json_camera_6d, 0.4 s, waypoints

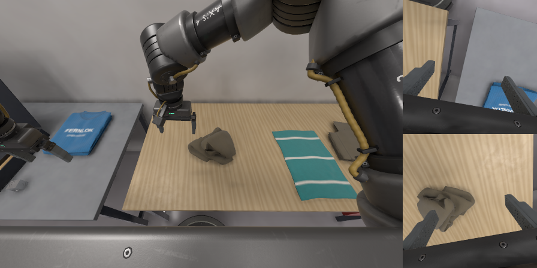R -89 -16 504, -1 62 79, -100 -3 2, 110. L -480 75 421, 0 62 79, -100 0 0, 110. Base. Head 0 52. Camera 1498, 0 -62 -79
{"right": {"position": [-0.089, -0.016, 0.504], "rotation": [-0.037, 0.787, -0.616, -0.999, -0.032, 0.019], "gripper": 0.110}, "left": {"position": [-0.480, 0.075, 0.421], "rotation": [-0.001, 0.788, -0.616, -1.000, -0.001, 0.001], "gripper": 0.110}, "base": [0.000, 0.000, 0.000], "head": [0.002, 0.907]}

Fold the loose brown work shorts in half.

{"right": {"position": [-0.081, -0.014, 0.517], "rotation": [-0.470, 0.656, -0.590, -0.879, -0.408, 0.246], "gripper": 0.110}, "left": {"position": [-0.479, 0.075, 0.420], "rotation": [-0.001, 0.788, -0.616, -1.000, -0.001, 0.000], "gripper": 0.110}, "base": [0.000, 0.000, 0.000], "head": [0.001, 0.907]}
